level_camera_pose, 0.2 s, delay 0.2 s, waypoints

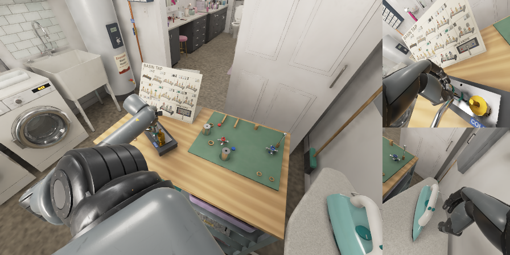R 525 438 9, 0 100 0, 69 0 73, 34, tips 17 21 123, 26 72 125, 6 72 125, -15 72 121. L -196 544 579, -1 100 3, -1 3 -100, 21, tips 18 -31 123, 25 -66 125, 6 -70 124, -13 -40 63. Base. Head 54 45. Camera 1546, 0 71 71, 100 0 0
R631609252500600500569500573034t500500500i500500500m500500500r500500500 L451636395499600503499503400021t500500500i500500500m500500500r500500500 B500500500 E500500

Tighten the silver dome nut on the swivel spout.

R631609252499600499569501573035 L450636395501600502453503412007t500487496i499508498m500507498r500500498 E501500
